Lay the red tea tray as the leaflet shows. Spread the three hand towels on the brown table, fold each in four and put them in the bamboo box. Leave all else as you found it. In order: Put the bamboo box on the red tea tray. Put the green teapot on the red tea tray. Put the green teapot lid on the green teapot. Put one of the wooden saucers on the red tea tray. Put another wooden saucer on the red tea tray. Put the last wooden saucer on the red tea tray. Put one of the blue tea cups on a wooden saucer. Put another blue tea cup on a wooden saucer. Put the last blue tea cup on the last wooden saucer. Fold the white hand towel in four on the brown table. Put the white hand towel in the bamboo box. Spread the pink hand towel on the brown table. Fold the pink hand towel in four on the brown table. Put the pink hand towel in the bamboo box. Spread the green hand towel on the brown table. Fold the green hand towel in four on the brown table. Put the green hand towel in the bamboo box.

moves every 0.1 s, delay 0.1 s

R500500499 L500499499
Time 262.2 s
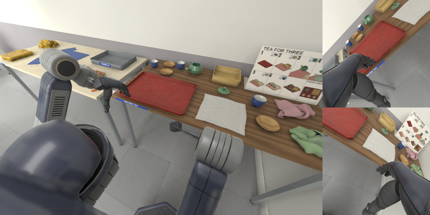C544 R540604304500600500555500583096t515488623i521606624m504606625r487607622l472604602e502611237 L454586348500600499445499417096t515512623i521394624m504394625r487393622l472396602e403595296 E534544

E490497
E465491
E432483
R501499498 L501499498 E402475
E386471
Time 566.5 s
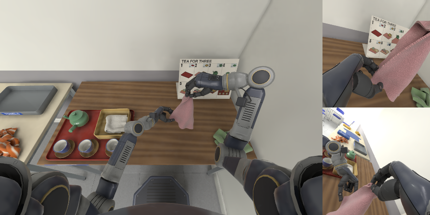C554 R532599339460590514416457532000t517545622i524558625m505554624r490543556l478542551e566622280 L516645339584554501501501400020t515469624i523434625m506434625r490460566l479461559e447632239 E500554

Lt501488496i499506498m499506498r500500497l500500498
Lt500502501i500502500m500501500r500500501l500500501
Lt500498500i500502500m500502500r499500500l501500500
Lt499507503i501499502m500500502r500500502l500500502
Lt500497500i500501500m500502500r500500499l501500500
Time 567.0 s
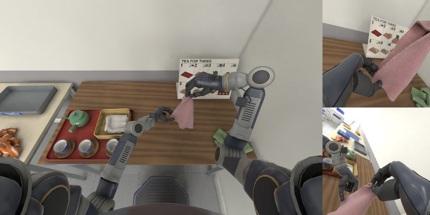C554 R532599339460590514416457532000t517545622i524558625m505554624r490543556l478542551e566622280 L516645339584554501501501400012t516465623i523437625m506438624r490460566l479461559e447632239 E500554

Lt501486496i499507498m500507498r500500497l500500498
Lt500502500i500501500m500499500r500500501l501500500
Lt500504501i500498501m500498501r500500501l500500501
Lt500496499i500502499m500502499r500500501l500500501
Lt502482494i499509497m500509497r500500497l500500498
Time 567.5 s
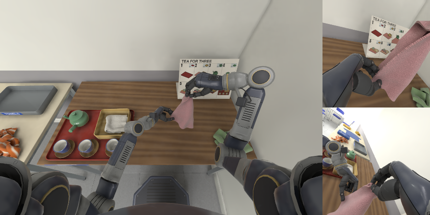C554 R532599339460590514416457532000t517545622i524558625m505554624r490543556l478542551e566622280 L516645339584554501501501400009t515463623i523439625m506440625r490460566l479461559e447632239 E500554

Lt503475489i498512495m499512494
Lt499505502i500497501m500498501r500500501l500500501
Lt500495499i500502500m500502500r500500501l500500501
Lt502486494i499507497m500507497r500499498l500499498
Lt502481492i499510497m499510496r500500497l501499497
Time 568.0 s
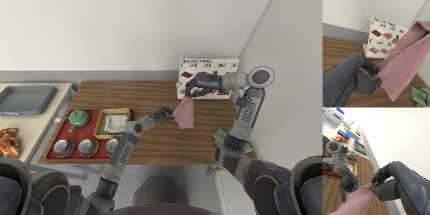C554 R532599339460590514416457532000t517545622i524558625m505554624r490543556l478542551e566622280 L516645339584554501501501400001t515458623i523441625m506443624r490460565l478461559e447632239 E500554

Lt503479490i498511496m499510495r500500497
Lm499510495r500500497l501499498
Lt503479490i498511496m500510495l500500498
Lr500500497l500500498
Li499512496r500499497l500500498
Ll500499498
Lt503478490l500499498
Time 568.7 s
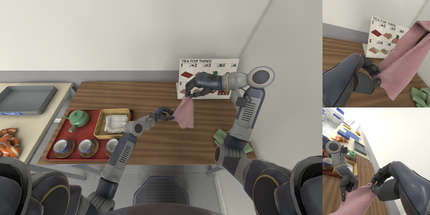C554 R532599339460590514416457532000t517545622i524558625m505554624r490543556l478542551e566622280 L516645339584554501501501400000t515457622i523443625m507444624r490459558l479459553e447632239 E500554

Lm499511495r499499498
hold
Li497512495r500499499
Lt503478489r500499499
R499500499500501500500 L499499499
R500500498500503499500 L497499498500500501500
R500500496499506499500 L495498497
R500500494498508500500 L493497495500500502500
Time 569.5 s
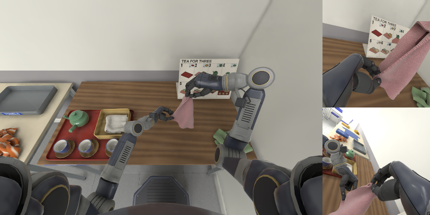C554 R532599339461591515416458535000t517545622i524558625m505554624r490543556l478542551e566623279 L516645338584555501501500400000t515457623i524443625m507445624r490457556l478459551e447632238 E500554

R500501494497510500500 L491496494500500502500
R500501494497511499500 L490496494500500502500
R499501493497512499500 L490495494500500503500
R499501493497512499500 L489495494500500503500
R499502494497512499500 L489495494500500503500
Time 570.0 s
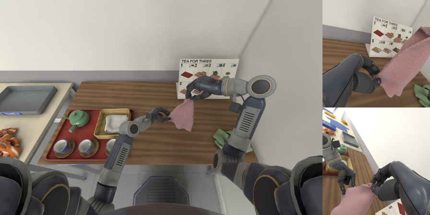C554 R533600336465592518425461554000t517545622i524558625m505554624r490543556l478542551e564625274 L511643336581559501501500400000t515457623i524443625m507445624r490457556l478459551e447631236 E500554

R499502494497512500500 L490495494500500503500
R499502493497512500500 L490495494500500502500
R499502493497512499500 L490495494500500502500
R499502494498512499500 L491494494500500503500
R500502494498512499500 L491494494500500503500
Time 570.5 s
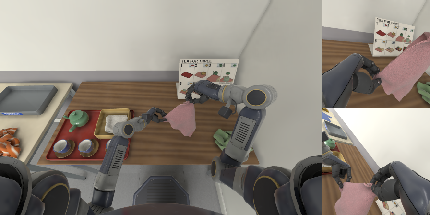C554 R532601334470593520439465571000t517545622i524558625m505554624r490543556l478542551e562628269 L505640333578562501501500400000t515457623i524443625m507445624r490457556l478459551e448631232 E500554

R499502493497512499500 L490494494500500503500
R498502493497513499500 L491494494
R499503494497513500500 L491495494500500502500
R499503494497512500500 L491495494500500503500
R499502494497512499500 L491494494500501503500
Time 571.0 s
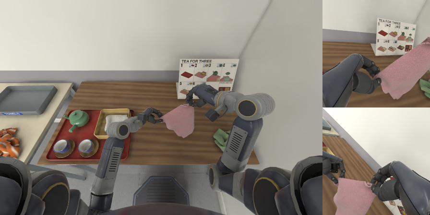C554 R532603331475595521458470586000t516545622i524557625m505554624r490543556l478542551e559630263 L500638330575566501502500400000t515457623i524443625m507445624r490457556l478459551e449631230 E500554

R499502494497512499500 L491493494500501503500
R498503494497512499500 L491493494500500503500
R498503494497512499500 L491494494500500503500
R498503493497512499500 L491494494500500502500
R498504493497512499500 L492494494500500502500
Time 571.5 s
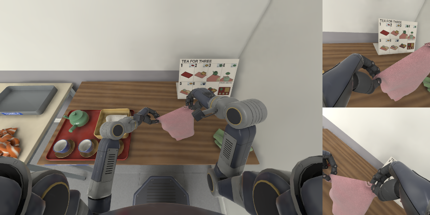C554 R532605328482596521478476595000t516545622i524557625m505554624r490543556l478542551e557630261 L495635327571570501501500400000t515457623i524443625m507445624r490457556l478459551e449630229 E500554

R498503494497512500500 L492494494500500503500
R498503494497512500500 L492494494500500503500
R498504494497512499500 L492493494500500503500
R498504494497512499500 L492493494500500503500
R497504494497512499500 L492493494500500502500
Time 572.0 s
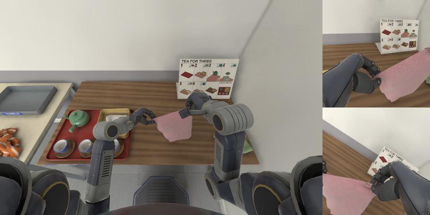C554 R531607325487597519500481598000t516545622i524557625m505554624r490543556l478542551e556631259 L491631325567574501501501400000t515457623i524443625m507445624r490457556l478459551e450630228 E500554

R497504494497512499500 L492493494500500502500
R497504494496512499500 L493493494500500503500
R498504494496513499500 L493493494500500503500
R498503495497512499500 L494493495500500502500
R498503496498509500500 L495494495500500502500
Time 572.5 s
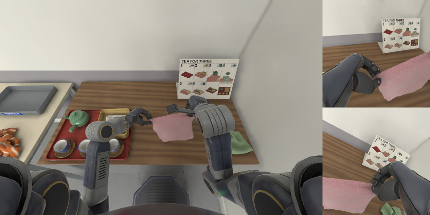C554 R530609323492599515521487597000t516545622i524557625m505554624r490543556l478542551e554630262 L487628322564577501501500400000t515457623i524443625m507444624r490457556l478459551e450630228 E500554

R498502496498507500500e489500499 L495495495499501502500
R498502496498507500500e478501492 L496495496500500502500
R497503495498508499500e473500488 L496495496500500502500
R497504495498509499500e473500487 L495495495500500502500
R497504495497510499500e473498488 L494494495500500502500
